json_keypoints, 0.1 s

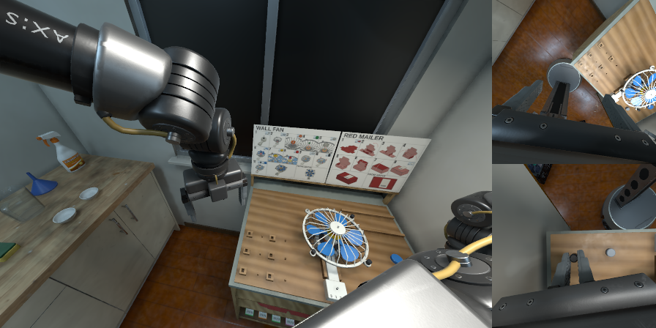R 41 -662 1018, -35 13 -93, 36 93 0, 14. L 382 -61 1302, 0 0 -100, 0 -100 0, 110. Base. Head -22 39. Camera 130 -32 1636, 72 -29 -63, -37 -93 0
{"right": {"points": [82.8, -677.4, 1129.6, 35.3, -677.7, 1018.1, 47.3, -646.1, 1018.1]}, "left": {"points": [381.7, -61.2, 1422.3, 381.7, -126.1, 1302.3, 381.7, 3.9, 1302.4]}, "base": [0.0, 0.0, 0.000], "head": [-0.381, 0.680]}

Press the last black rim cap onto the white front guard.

{"right": {"points": [130.9, -663.1, 1139.3, 91.1, -641.1, 1027.8, 104.4, -626.3, 1027.8]}, "left": {"points": [381.9, -61.2, 1422.2, 381.8, -126.3, 1302.3, 381.9, 3.7, 1302.2]}}
